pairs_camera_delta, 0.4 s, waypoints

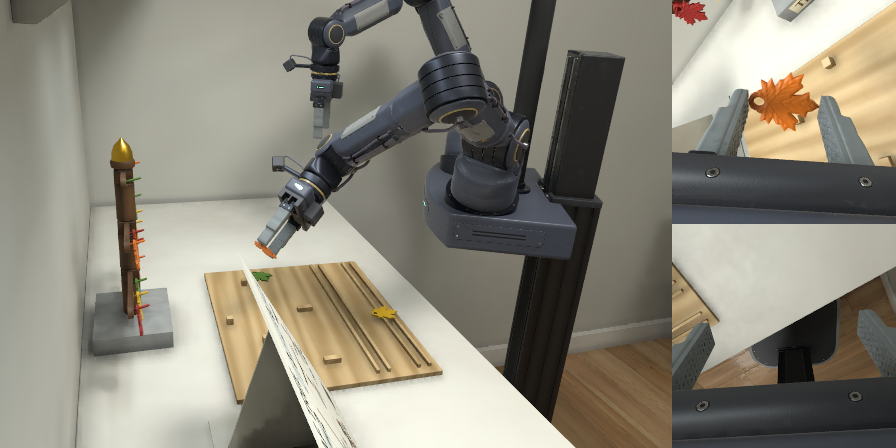R -35 -234 1462, -6 93 36, 12 -35 93, 110. L -123 38 1099, -57 77 -29, 10 41 90, 53. Base. Camera 591, 6 -93 -36

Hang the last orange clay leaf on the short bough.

R: position x=+0 y=+0 z=+0 rotation rx=+0.0 ry=+0.0 rz=+0.1 | L: position x=-77 y=-59 z=-21 rotation rx=-18.5 ry=+11.6 rz=+13.5 grip=-6 | base forward=+0 left=+0 turn_left=+0.0
